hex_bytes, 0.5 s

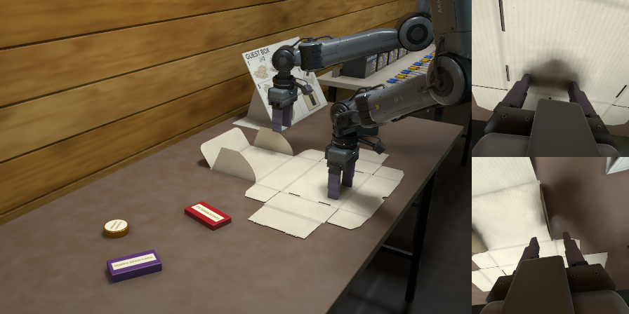R 146 517 1453, 0 100 0, 57 0 82, 50. L 282 596 1181, 0 100 0, 57 0 82, 79. Base. Camera 611, 0 39 92, 100 -1 0

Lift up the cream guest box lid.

8197CEB968017FD7E3780800800800800800800276800800800
